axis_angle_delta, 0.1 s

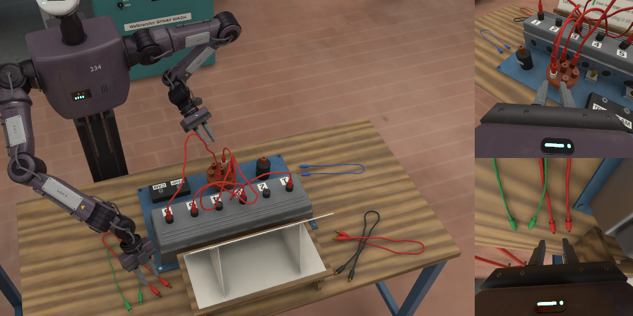R 685 -14 71, 47 16 -87, -33 94 0, 34. L 280 367 154, 77 26 -59, 32 -95 0, 23. Base. Camera 1523 -96 1590, -59 28 -76, 41 91 1

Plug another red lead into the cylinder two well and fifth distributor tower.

right position: 0.1 0.0 -0.7; rotation: 0.33 -0.58 0.75 0.6; gripper: 3.0
left position: 0.0 0.0 0.0
base: 0.0 0.0 0.0
